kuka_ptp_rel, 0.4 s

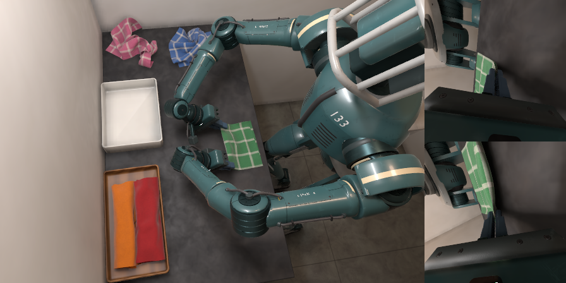R joints 64 31 -86 82 110 -105 -35, 332 -138 32, -76 6 -65, 65 1 -76, 5. L joints 89 4 -127 71 -33 82 137, 334 11 33, -75 -5 -66, 67 -1 -75, 5. Torso joints 324. Camera 511 372 1063, -12 -40 -91, -99 15 6

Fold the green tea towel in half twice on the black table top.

R: PTP_REL {A1 4.09, A2 -4.05, A3 -4.66, A4 -9.63, A5 2.43, A6 -0.30, A7 -5.99}
R: GRIP(3.9)
L: PTP_REL {A1 -2.25, A2 -2.76, A3 0.35, A4 -10.65, A5 0.08, A6 6.00, A7 -3.80}
L: GRIP(6.9)
